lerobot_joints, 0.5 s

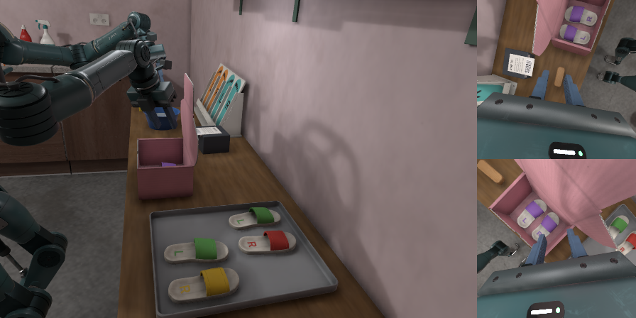R joints 85 34 -75 95 -103 79 1, 555 -85 221, 35 27 -90, 83 -54 17, 41. L joints 73 45 -46 90 -95 96 -47, 545 228 266, 24 -36 -90, -97 -11 -21, 30. Torso joints 386. Base. Camera 504 -953 517, 27 87 -41, 96 -26 8
{"right_j1.pos": 84.9, "right_j2.pos": 33.6, "right_j3.pos": -74.6, "right_j4.pos": 94.5, "right_j5.pos": -103.4, "right_j6.pos": 78.6, "right_j7.pos": 0.7, "right_grip.pos": 37, "left_j1.pos": 72.8, "left_j2.pos": 45.4, "left_j3.pos": -46.4, "left_j4.pos": 89.6, "left_j5.pos": -95.4, "left_j6.pos": 96.3, "left_j7.pos": -47.2, "left_grip.pos": 28, "t1.pos": 385.9, "forward.pos": 0.0, "left.pos": 0.0, "turn_left.pos": 0.0}

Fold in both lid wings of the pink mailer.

{"right_j1.pos": 87.8, "right_j2.pos": 38.6, "right_j3.pos": -70.0, "right_j4.pos": 73.2, "right_j5.pos": -88.1, "right_j6.pos": 85.6, "right_j7.pos": -56.1, "right_grip.pos": 27, "left_j1.pos": 77.5, "left_j2.pos": 36.1, "left_j3.pos": -50.9, "left_j4.pos": 74.4, "left_j5.pos": -99.6, "left_j6.pos": 96.0, "left_j7.pos": -58.7, "left_grip.pos": 28, "t1.pos": 385.8, "forward.pos": 0.0, "left.pos": 0.0, "turn_left.pos": 0.0}
